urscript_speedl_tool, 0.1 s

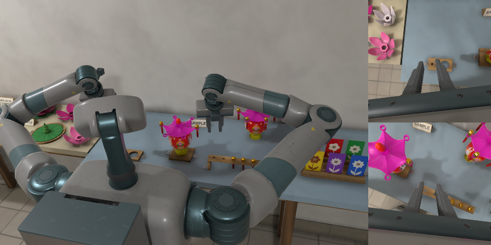R 59 724 1026, 1 91 42, 100 0 -2, 30. L -372 707 1137, 4 91 42, 100 0 -8, 30. Base. Camera 928, -5 56 83, 100 8 0

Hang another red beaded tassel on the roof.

speedl(in_tool([-0.132, 0.132, 0.114, -0.04, 0.02, 0.09]), a=5) # right
rq_move(194) # right
speedl(in_tool([0.000, 0.000, 0.000, 0.00, 0.00, 0.00]), a=5) # left
rq_move(196) # left
set_base([0.000, 0.000, 0.00])
